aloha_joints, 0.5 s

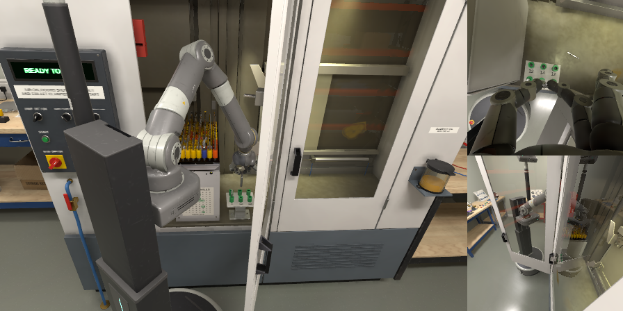R joints -25 51 -30 117 92 41 -56, 606 59 919, 32 26 -91, 72 -69 6, 6, tips 0 -16 175, 30 106 172, 0 13 178, -30 106 172. Torso joints 911. Base. Camera -384 -620 1717, 69 52 -51, 61 -79 3
[-0.435, 0.897, -0.522, 2.043, 1.609, 0.714, -0.976, 0.04, 0.000, -0.016, 0.175, 0.030, 0.106, 0.172, 0.000, 0.013, 0.178, -0.030, 0.106, 0.172, 0.911, 0.000, 0.000, 0.000]

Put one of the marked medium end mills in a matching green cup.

[-0.415, 1.048, -0.486, 2.000, 1.809, 0.748, -1.143, 0.00, 0.000, -0.004, 0.170, 0.030, 0.108, 0.171, 0.000, -0.006, 0.168, -0.030, 0.108, 0.171, 0.911, 0.000, 0.000, -0.001]
